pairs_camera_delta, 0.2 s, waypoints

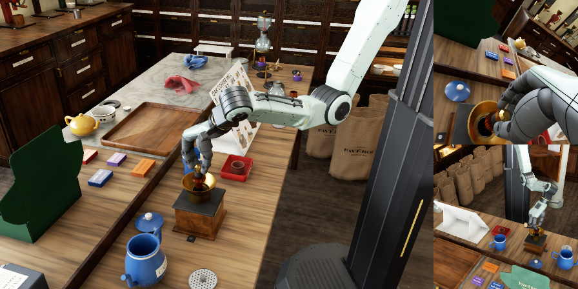R -53 60 1055, 0 86 51, -69 -37 62, 23, tips 20 33 149, 31 74 150, 8 75 150, -13 51 67. Base. Camera 817, 0 -86 -52

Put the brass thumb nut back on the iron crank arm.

position x=+0 y=+0 z=+1 rotation rx=-0.2 ry=-17.8 rz=-10.2 grip=+12 thumb thumb_x=+0 thumb_y=-4 thumb_z=+0 index index_x=+0 index_y=+7 index_z=+0 middle middle_x=+0 middle_y=+7 middle_z=+0 ring ring_x=+0 ring_y=-2 ring_z=+6 | base forward=+0 left=+0 turn_left=+0.0
